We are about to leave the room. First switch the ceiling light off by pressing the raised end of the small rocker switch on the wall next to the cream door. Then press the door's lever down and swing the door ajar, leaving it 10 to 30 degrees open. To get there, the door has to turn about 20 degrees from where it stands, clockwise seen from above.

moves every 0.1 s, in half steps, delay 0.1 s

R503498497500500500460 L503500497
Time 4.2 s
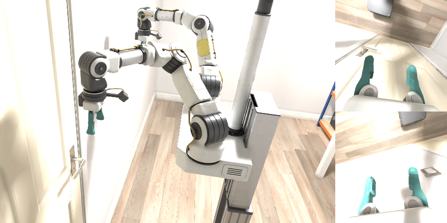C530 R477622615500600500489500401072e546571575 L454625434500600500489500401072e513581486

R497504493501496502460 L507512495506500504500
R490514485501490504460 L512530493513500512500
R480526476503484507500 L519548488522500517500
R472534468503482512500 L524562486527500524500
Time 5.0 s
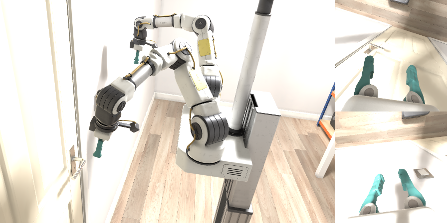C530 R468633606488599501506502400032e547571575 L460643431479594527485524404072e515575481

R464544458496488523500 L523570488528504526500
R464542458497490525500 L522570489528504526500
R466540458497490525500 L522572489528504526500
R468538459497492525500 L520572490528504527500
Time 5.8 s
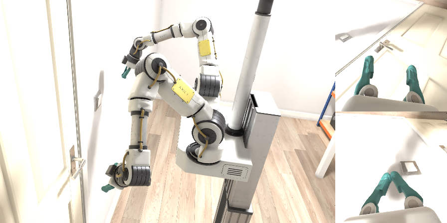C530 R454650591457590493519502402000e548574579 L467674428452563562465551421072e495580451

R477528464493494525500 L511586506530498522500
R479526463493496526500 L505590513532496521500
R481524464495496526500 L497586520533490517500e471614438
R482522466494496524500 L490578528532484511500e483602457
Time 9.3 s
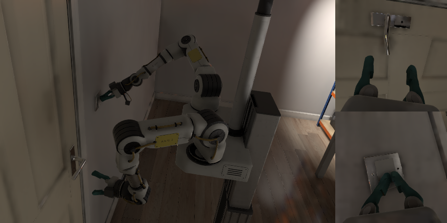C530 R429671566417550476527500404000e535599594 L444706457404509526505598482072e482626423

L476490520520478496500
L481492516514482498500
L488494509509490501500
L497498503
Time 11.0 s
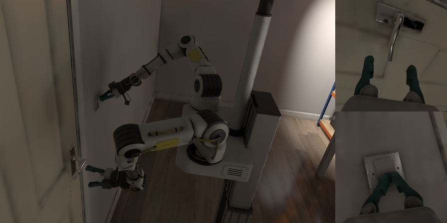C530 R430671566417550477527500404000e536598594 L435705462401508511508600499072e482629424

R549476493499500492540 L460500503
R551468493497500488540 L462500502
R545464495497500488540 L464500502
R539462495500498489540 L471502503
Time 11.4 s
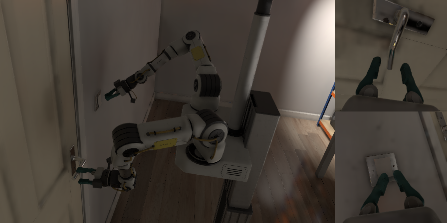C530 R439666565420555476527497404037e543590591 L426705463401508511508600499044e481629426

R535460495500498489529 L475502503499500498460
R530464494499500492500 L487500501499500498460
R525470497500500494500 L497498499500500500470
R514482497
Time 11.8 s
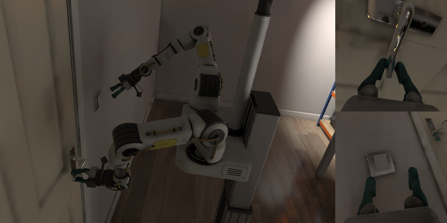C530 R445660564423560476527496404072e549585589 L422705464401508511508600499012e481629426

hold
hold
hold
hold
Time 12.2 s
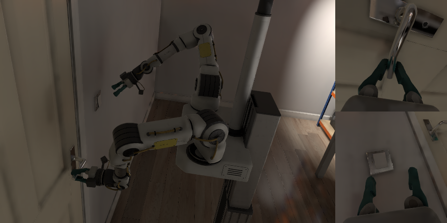C530 R446658564424561476527495404072e550583588 L422705464401508511508600500011e481629426

L502512499510500498500
L503522501523500497500
L505534502533500495500
L506540504535500495500
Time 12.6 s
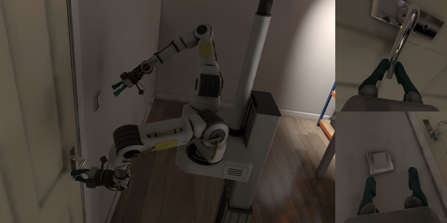C530 R447658564424561476527495404072e550583588 L422707464401507512509599512010e482633425

L506542509536500494500
L506542510536500494500
L506542515536500492500
L507540517534502493500
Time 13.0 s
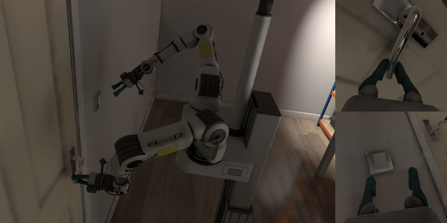C530 R446658564424561476527495404072e550583588 L422712465401506513511592537009e484639423

L508540520536502492500
L511538522534502493500
L526530516521504494500
L543518504505508496500
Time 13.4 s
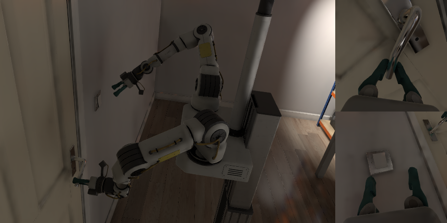C530 R446658564424561476527495404072e550583588 L422718468401505516514577562009e486648423

L566508493490512497500
L579502483478514500500
L585494475468514502500
L581488470461514505500
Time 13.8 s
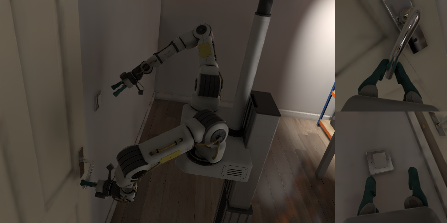C530 R446658564424561476527495404072e550583588 L435718465403506524519579558009e487643418

L577484467456514509500
L573482466457514511500
R501500502 L573480466457514511500e494466500
L575478466455514512500
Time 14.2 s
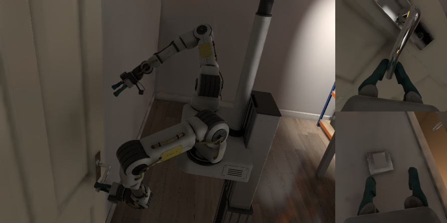C530 R446658564424561476527495404072e550583588 L450713458405507532519592535009e486635415

L574478464456514513500
L574478464458514515500
L568480466465514514500e509490484
L563486468472512511500e523496461
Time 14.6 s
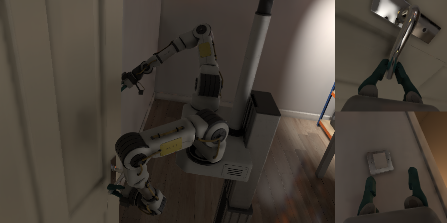C530 R446658564424561476527495404072e550583588 L463708451408508538514598512009e486630415

L549494476481510507500e527504459
L535502484489506504500e517506474
L517504493e510508487
hold
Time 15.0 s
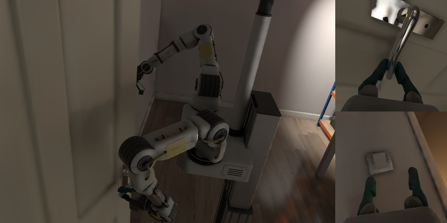C530 R447658564424561476527495404072e550583588 L473705446411508544509600501009e490629408

hold
hold
hold
L504504500494500502522
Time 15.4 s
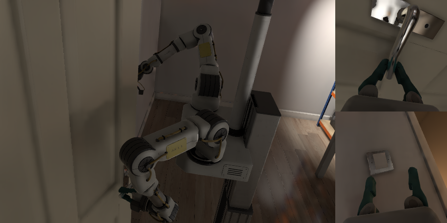C530 R446658564424561476527495404072e550583588 L473705446411508544509600501009e491629407

hold
hold
hold
hold
hold
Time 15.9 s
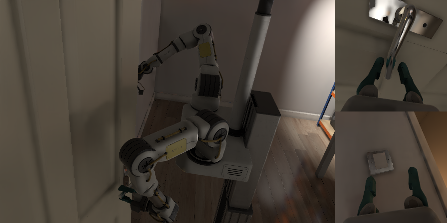C530 R446658564424561476527495404072e550583588 L473706446411508544509600499031e491630407

L511498496498500501540e505498491
L526494485e518498475
L541490473497500497500e527492465
L550484463494500490500
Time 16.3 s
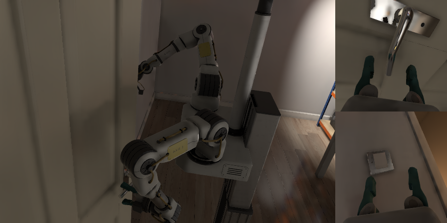C530 R446658564424561476527495404072e550583588 L476705444411509544509600498071e492630405

L547478455491500482500
L540470449488500475500
L528468452488500475500
L519466456490500476500
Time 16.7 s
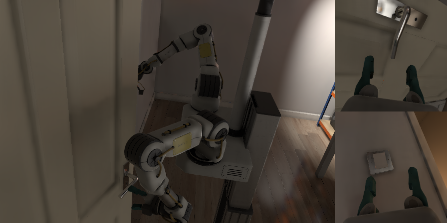C530 R446658564424561476527495404072e550584588 L485701435413524542522597491071e495621402

L509474468494500485500
L505486485497500493500
hold
hold
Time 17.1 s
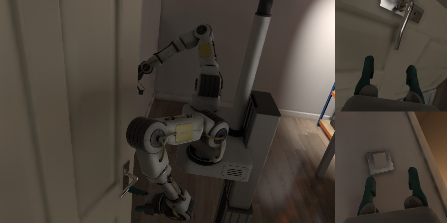C530 R446658564424561476527495404072e550584588 L486697429416534541532594487071e496608404

hold
hold
hold
hold
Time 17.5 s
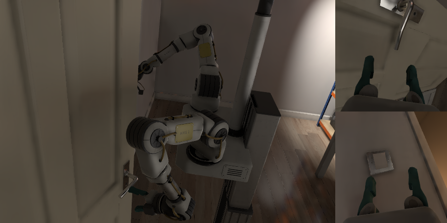C530 R446658564424561476527495404072e550584588 L486697429416534541532594487071e496608404

hold
hold
hold
hold
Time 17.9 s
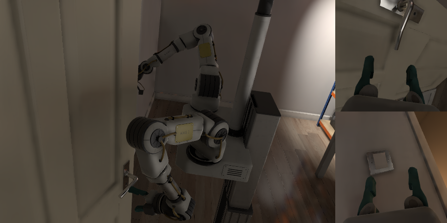C530 R446658564424561476527495404072e550584588 L486697429416534541532594487071e496608404

done
